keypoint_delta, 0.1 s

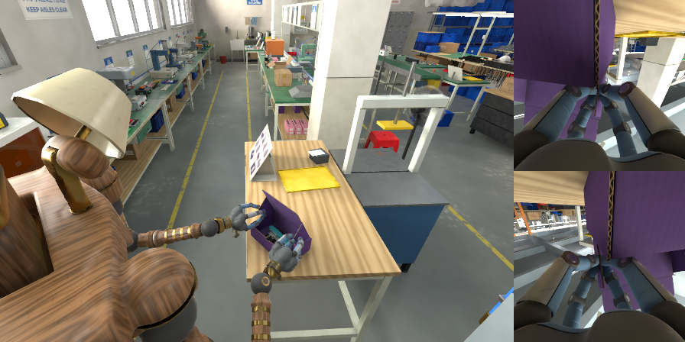R 184 882 778, 60 5 80, -53 -72 44, 4, tips 0 -11 177, 11 1 178, 1 12 178, -10 -1 178. L 23 882 969, 89 5 46, -35 72 59, 2, tips 0 10 178, 11 -2 179, 1 -12 179, -11 1 178. Base. Camera 1019, 0 54 84, 100 0 0

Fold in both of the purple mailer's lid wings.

R503504498491497506495504501t500522485i465497473m497468476r533503475 L497504504506497491503504496t501478486i464504473m497537472r533496474 B500500500
